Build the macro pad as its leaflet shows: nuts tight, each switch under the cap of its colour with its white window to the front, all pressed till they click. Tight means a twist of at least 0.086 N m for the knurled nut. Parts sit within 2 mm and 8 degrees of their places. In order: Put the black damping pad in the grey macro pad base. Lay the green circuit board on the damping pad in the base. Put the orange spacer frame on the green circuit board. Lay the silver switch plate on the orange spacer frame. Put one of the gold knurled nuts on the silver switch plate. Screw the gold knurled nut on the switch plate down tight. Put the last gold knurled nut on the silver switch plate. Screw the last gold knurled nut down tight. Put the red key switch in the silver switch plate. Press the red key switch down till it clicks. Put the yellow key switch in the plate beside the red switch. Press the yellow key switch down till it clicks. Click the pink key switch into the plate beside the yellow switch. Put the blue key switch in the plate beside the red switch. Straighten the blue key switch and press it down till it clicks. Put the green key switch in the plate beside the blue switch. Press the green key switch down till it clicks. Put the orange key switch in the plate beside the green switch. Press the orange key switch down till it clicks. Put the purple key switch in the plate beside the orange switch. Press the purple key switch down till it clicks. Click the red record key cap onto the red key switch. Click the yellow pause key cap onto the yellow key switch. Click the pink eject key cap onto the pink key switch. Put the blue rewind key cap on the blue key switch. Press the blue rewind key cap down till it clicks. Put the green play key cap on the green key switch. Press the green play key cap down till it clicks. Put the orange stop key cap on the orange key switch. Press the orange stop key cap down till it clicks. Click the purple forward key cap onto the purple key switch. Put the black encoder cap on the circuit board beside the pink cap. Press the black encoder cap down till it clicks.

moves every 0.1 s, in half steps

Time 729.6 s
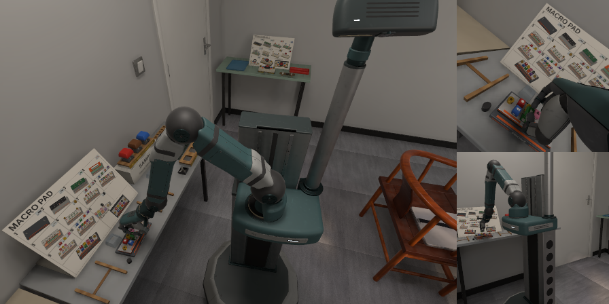C541 R403724381492599487402495521004t518533607i518560608m506544563e470592384

R495536509
R498522506
R499508502
hold
hold
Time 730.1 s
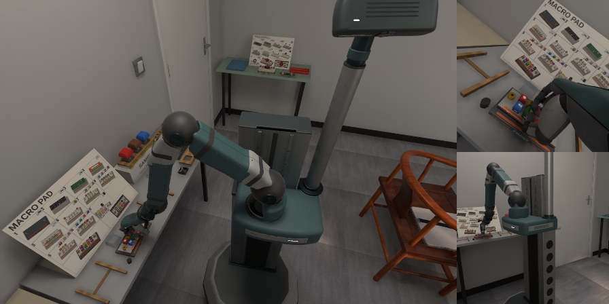C541 R402728381492599487402495521004t518533607i518560608m506544563e467596384

hold
hold
Rt501509495i501494498m500501500
hold
hold
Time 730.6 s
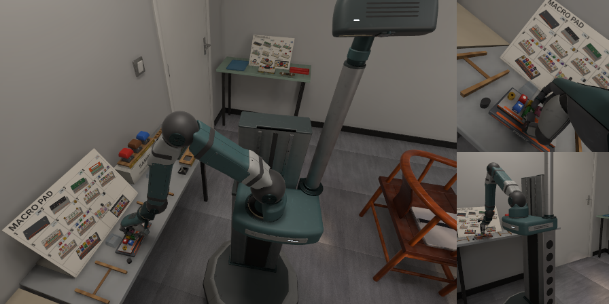C541 R402728381492599487402495521004t518533607i518560609m506545563e467595385

hold
Rt501507496i501492496
hold
R498500499
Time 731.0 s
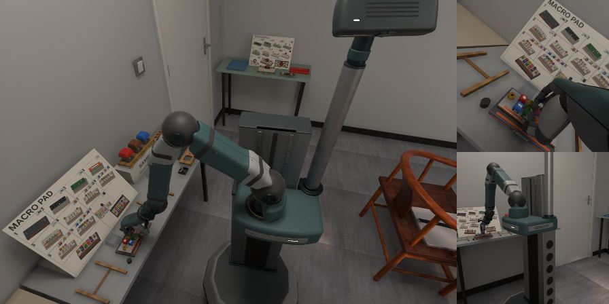C541 R402728381492599487402495521004t518534606i518561609m506545563e467595385

hold
hold
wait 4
R505488512500502500500
R509478526503504500500
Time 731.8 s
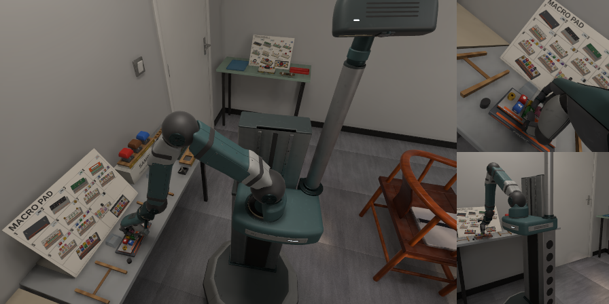C541 R402728381492599487402495521004t518534606i518561609m506545563e467595385

R519482552504506498500
R526494574507510498500
R528498591507512498500t500506497i502492495
R530502595508512499500
